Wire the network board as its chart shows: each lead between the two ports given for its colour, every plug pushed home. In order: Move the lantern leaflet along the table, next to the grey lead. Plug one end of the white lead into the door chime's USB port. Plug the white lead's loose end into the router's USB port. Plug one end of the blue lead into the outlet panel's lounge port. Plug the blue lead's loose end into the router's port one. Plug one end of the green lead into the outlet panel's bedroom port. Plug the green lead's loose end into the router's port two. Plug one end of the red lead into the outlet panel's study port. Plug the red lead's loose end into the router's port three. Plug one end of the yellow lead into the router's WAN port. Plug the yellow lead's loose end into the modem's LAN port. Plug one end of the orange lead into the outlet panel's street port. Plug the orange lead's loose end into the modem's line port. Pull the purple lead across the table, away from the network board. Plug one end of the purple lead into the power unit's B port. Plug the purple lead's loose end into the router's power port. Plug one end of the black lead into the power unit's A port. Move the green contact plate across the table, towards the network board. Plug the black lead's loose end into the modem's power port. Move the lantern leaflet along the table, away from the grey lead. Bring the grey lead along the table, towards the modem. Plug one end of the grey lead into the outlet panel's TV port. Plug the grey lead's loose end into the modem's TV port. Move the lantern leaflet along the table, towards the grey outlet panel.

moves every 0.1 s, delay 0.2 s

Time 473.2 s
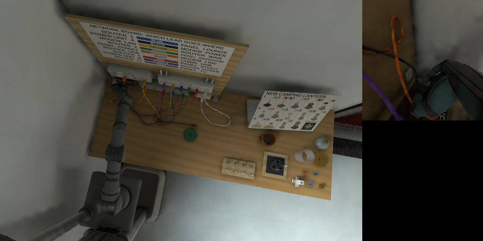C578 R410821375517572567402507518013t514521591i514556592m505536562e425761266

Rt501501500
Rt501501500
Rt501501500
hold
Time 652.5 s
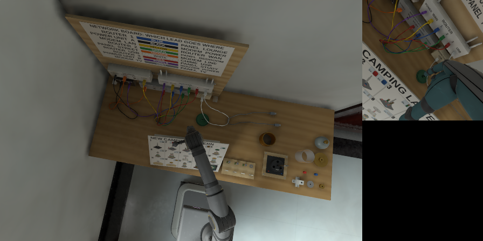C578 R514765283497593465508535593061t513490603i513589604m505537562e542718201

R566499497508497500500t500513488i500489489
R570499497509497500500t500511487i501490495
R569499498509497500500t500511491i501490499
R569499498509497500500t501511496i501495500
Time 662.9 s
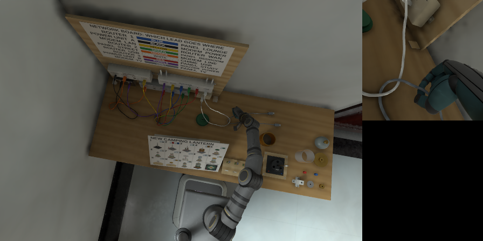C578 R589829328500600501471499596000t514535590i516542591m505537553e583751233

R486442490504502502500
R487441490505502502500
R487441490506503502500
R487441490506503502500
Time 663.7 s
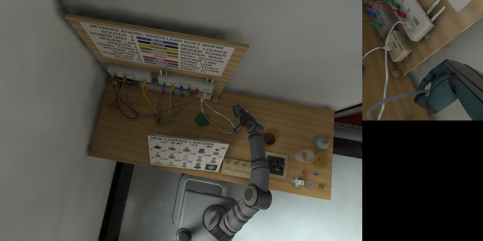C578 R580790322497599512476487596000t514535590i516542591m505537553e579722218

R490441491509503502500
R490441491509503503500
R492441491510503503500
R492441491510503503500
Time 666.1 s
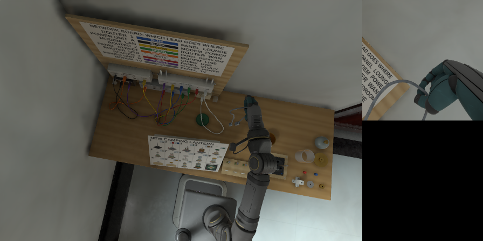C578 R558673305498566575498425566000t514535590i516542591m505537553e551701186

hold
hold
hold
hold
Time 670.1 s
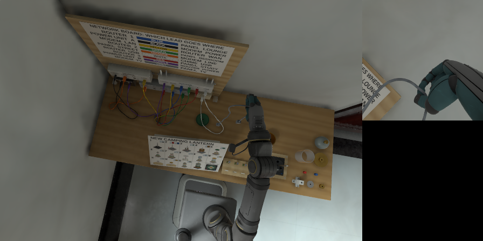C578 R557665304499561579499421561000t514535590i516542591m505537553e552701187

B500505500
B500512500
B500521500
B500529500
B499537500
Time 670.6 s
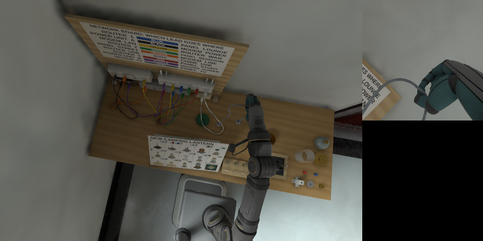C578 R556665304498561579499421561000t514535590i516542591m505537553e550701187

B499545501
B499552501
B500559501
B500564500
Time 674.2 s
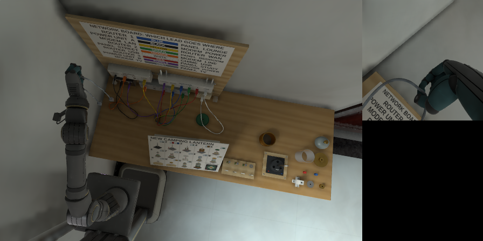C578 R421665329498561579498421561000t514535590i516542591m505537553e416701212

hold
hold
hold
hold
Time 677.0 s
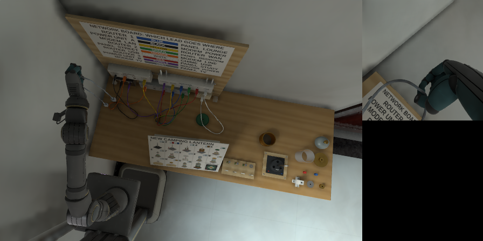C578 R421665329498561579498421561000t514535590i516542591m505537553e416701212

R474556504483495499500
R474557504482495498500
R476558504482494498500
R477559504482493498500
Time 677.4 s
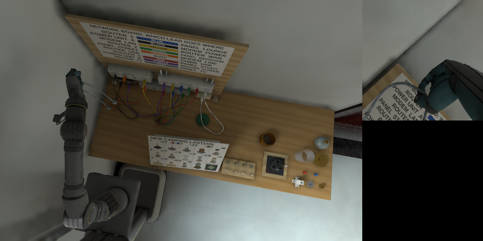C578 R413682330495574567494432573000t514535590i516542591m505537553e414701211

R478559503481493498500
R479559502481492497500
R480559502481492496500
R481560502481491496500
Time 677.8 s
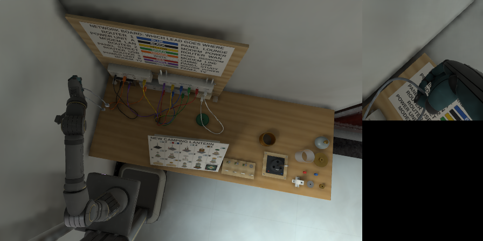C578 R405702331492586550487449585000t514535590i516542591m505537553e414701211

R482561502481491496500
R483561500482491496500
R485562499483492495500
R490562496484492495500
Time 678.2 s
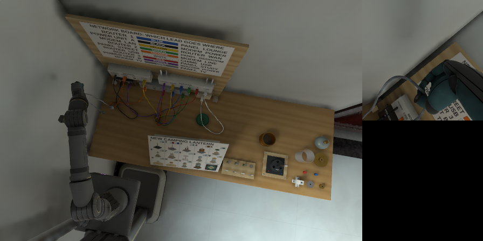C578 R398722331492595530476469592000t514535590i516542591m505537553e419702217

R496562492485493496500
R505559484487493498500e509502503
R513554476490494499500e505498491
R521548467492494501500
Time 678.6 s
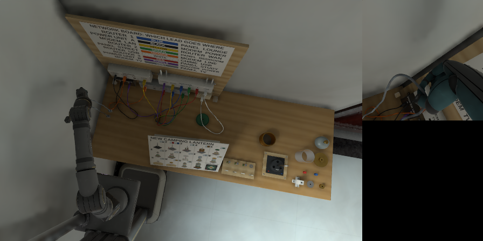C578 R395743329496599511467488593000t514535590i516542591m505537553e422704223

R525543462493495503500
R528541459494496504500
R528541459494497504500
R528542459495497504500
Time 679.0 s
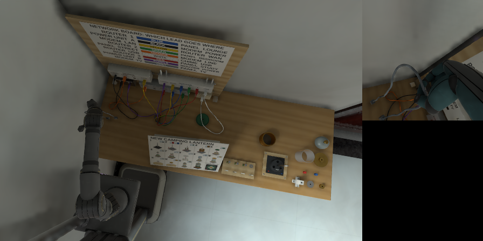C578 R401760318494600502461496592000t514535590i516542591m505537553e422702218

R526543460495497504500
R524545461496497504500
R522547462496498504500
R520549463497498504500
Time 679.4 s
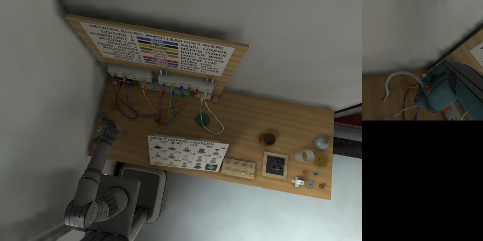C578 R409774304489599496458499591000t514535590i516542591m505537553e415701212

R520550464497499504500
R519551465497499504500
R519551465497499505500
R518551465497499505500
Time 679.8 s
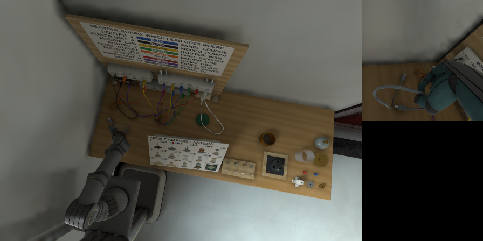C578 R415788293485599493456499590000t514535590i516542591m505537553e415701211

R518551465497499505500
R518552467497498505500e557516510
R518553468496498505500e564523509
R517554469496498506500e566530507
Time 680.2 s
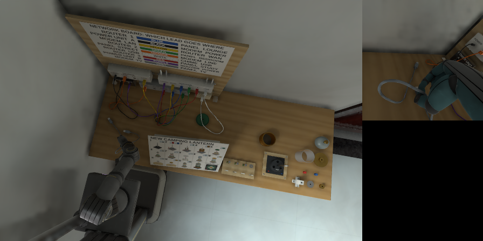C578 R422807280478597490455499589000t514535590i516542591m505537553e427702214

R517554469496499506500e562535506
R516553470497499505500
R516549472498499503500
R513540478
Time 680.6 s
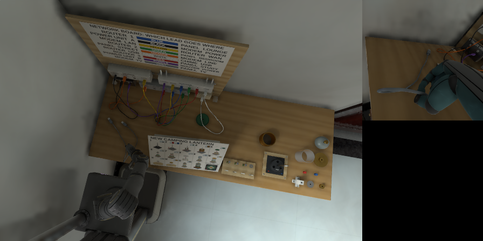C578 R427825269472595486453500589000t514535590i516542591m505537553e449711217

R510528484499500500500
R505516491
hold
hold
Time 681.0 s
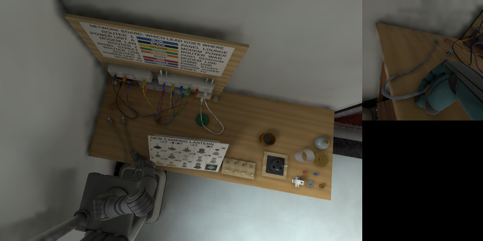C578 R431838262470594484453500588000t514535590i516542591m505537553e463723217

hold
hold
hold
hold
R500499501
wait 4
Rt502505498i501496497m500500502
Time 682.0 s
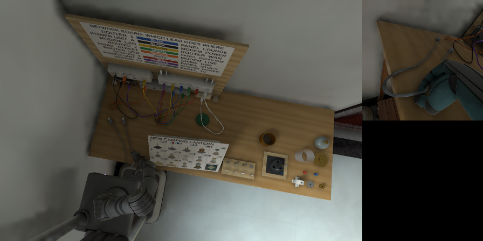C578 R431839261470594484453500588000t514535590i516542591m505537553e464724216

Rt500488505i498515504m500499506
Rt499473505i497527505
Rt498472504i496528504m500499507
Ri498519501m500500505
R500500500t498487499
Rt499491499
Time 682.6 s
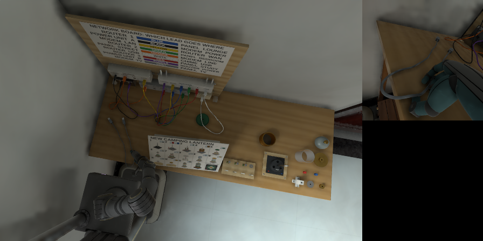C578 R431839261470594484453500588023t514515595i513565596m505536559e464724216

Rt499493499
hold
Rt500502501
Rt500504501i500502500
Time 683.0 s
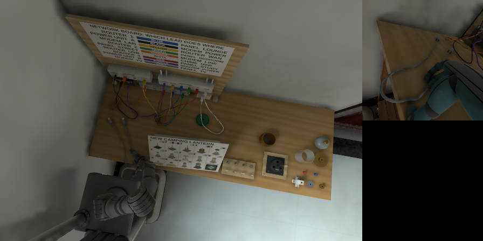C578 R431839261470594484453500588040t513502594i513573595m505536562e464724216

Rt500504501
Rt500503500i500501500
R500498500t500503500i500499500
R500485500
R500470500
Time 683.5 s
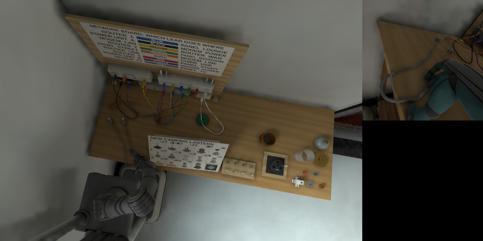C578 R431839261470594484453500588038t513505595i513574595m505536562e464724216

R500460501t500499500
R499459500
R499471500
hold
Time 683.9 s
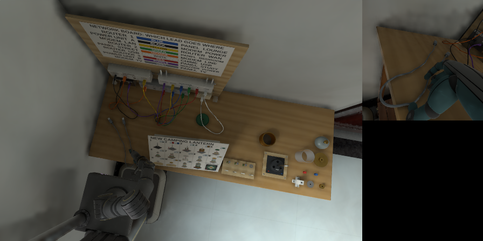C578 R431831261470594484453500588036t513507595i513573596m505536562e457717215

hold
R501499501
hold
hold
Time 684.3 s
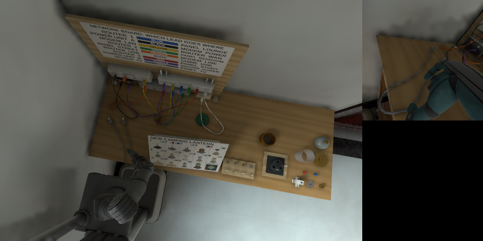C578 R431824261470594484453500588037t513506595i513573596m505536562e449711214

Rt500500501i500501501
Rt500497504i499504505
Rt500491508i499510508
Rt500487508i500513507
Rt501488504i501510503
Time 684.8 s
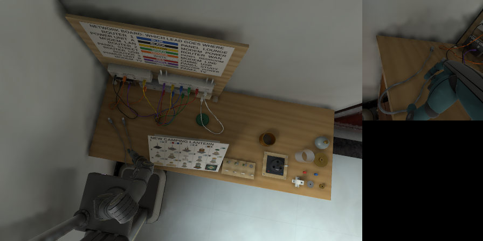C578 R431824261470594484453500588040t513504597i512577599m505536562e449711214

Rt500494501
Rt500497499
hold
hold
R500481501498501500500t499509501i500495501
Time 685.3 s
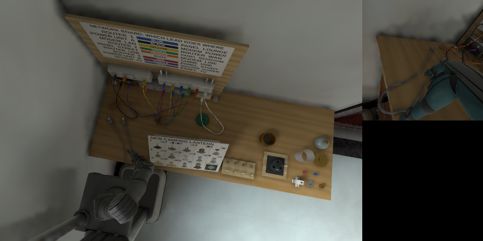C578 R431824261470594484453500588060t513491604i513589604m505536562e449711214

R500466503496504500500t500515502i500489502
R499467504491508498500t500516501i500489501
R498484506487513497500t500513500i500487500
R498501507485516496500t500511500i500489500
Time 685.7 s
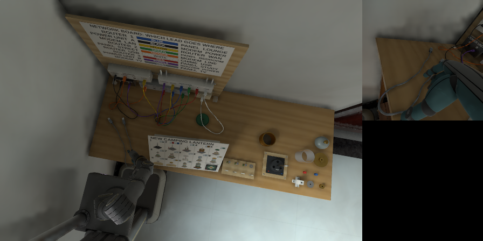C578 R431819261470594483454501589050t513497604i513583605m505536562e444708213

R499510509485518496500t500513500i500488500
R499514509486519495500t500511500i500488500
R500515510487519495500t500502500i500494500
R500514511489520494500t501505499i501493499m500500499
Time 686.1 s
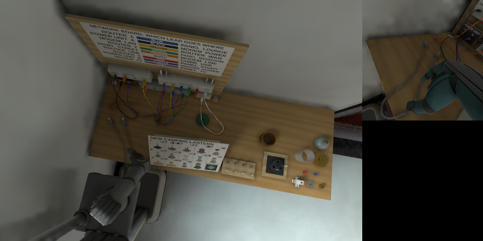C578 R430816263470592473469517594027t513513605i513568605m505536562e435705214

R500514512490520494500t500499500i500498500m500500501
R500513513492521493500t500502499i500496499m500500501
R500513513493521493500t500512497i501487497m500500498
R500511514494522492500t500501500i500499500m500501500
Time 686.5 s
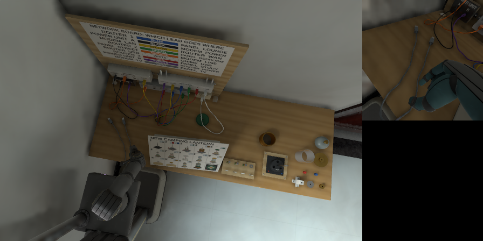C578 R430821266468589467492532595016t513519604i513560605m505536562e436705218

R499511515495523492500t501508499i501493499m500500499
R499510516497523492500t500496502i499505502m500500501
R499509517499523492500
R499507518502523493500
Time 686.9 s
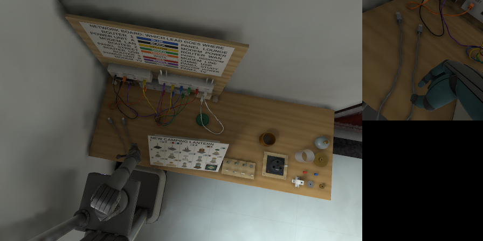C578 R430825270468589468515538591009t513524603i513554604m505537562e434706223

R499506519503523493500
R499504519505522493500t500499500
R498503520506522493500
R497501520509521494500
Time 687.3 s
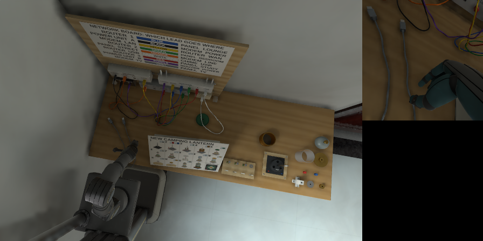C578 R430828277468592477545536582013t513521605i513557606m505537562e427707229

R496501521510521495500
R496499520512521495500
R495497521513520496500
R494495521514519497500
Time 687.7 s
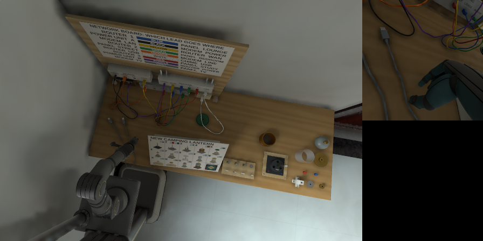C578 R429829284470595493566526571013t513521605i513557606m505537562e419708234

R493494521515518499500
R491492521516517500500
R490490520518516500500
R489489519518515501500
